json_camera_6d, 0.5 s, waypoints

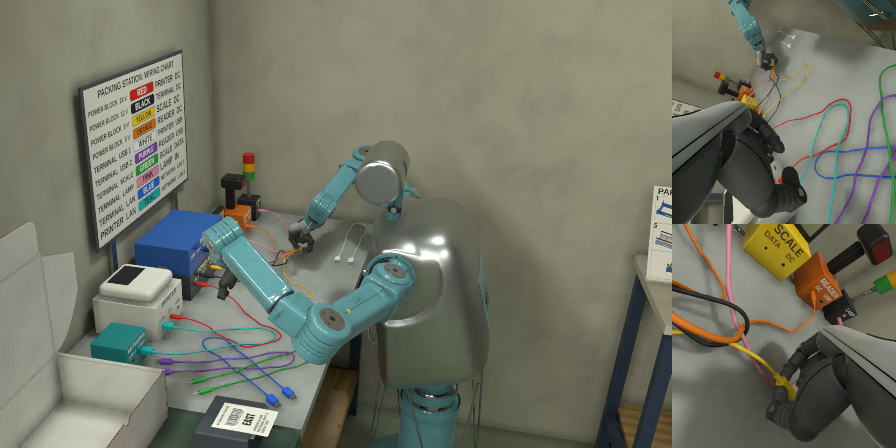R -108 88 2206, 8 86 51, -71 -31 63, 0, tips 18 34 106, 19 56 109, 6 44 68. L -252 159 1572, -30 85 43, -20 38 -90, 12, tips 18 -28 106, 18 -66 107, 7 -43 74. Base. Camera 974, 4 -92 -40
{"right": {"position": [-0.108, 0.088, 2.206], "rotation": [-0.697, 0.411, -0.588, -0.713, -0.306, 0.630], "gripper": 0.000, "thumb": [0.018, 0.034, 0.106], "index": [0.019, 0.056, 0.109], "middle": [0.006, 0.044, 0.068]}, "left": {"position": [-0.252, 0.159, 1.572], "rotation": [0.933, 0.357, -0.055, -0.199, 0.383, -0.902], "gripper": 0.012, "thumb": [0.018, -0.028, 0.106], "index": [0.018, -0.066, 0.107], "middle": [0.007, -0.043, 0.074]}, "base": [0.000, 0.000, 0.000]}

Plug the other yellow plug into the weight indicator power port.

{"right": {"position": [-0.109, 0.078, 2.202], "rotation": [-0.691, 0.414, -0.593, -0.719, -0.304, 0.625], "gripper": 0.000, "thumb": [0.019, 0.041, 0.103], "index": [0.020, 0.048, 0.104], "middle": [0.006, 0.044, 0.064]}, "left": {"position": [-0.252, 0.159, 1.572], "rotation": [0.933, 0.357, -0.055, -0.199, 0.383, -0.902], "gripper": 0.012, "thumb": [0.018, -0.028, 0.106], "index": [0.017, -0.067, 0.107], "middle": [0.007, -0.043, 0.074]}, "base": [0.000, 0.000, 0.000]}
